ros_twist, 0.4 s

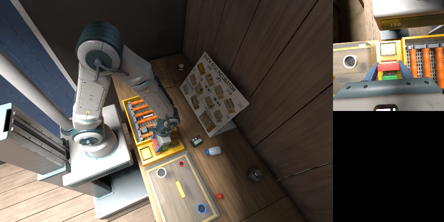R 301 -100 122, -34 0 -94, 0 100 0, 55. Base. Camera 234 -402 881, 21 51 -83, 92 -38 0

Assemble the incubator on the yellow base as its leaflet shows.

twist: {linear: {x: -0.002, y: 0.001, z: -0.018}, angular: {x: 0.00, y: 0.01, z: -0.02}}
gripper: {position: 0.046}
cmd_vel: {linear: {x: 0.000, y: 0.000}, angular: {z: 0.000}}
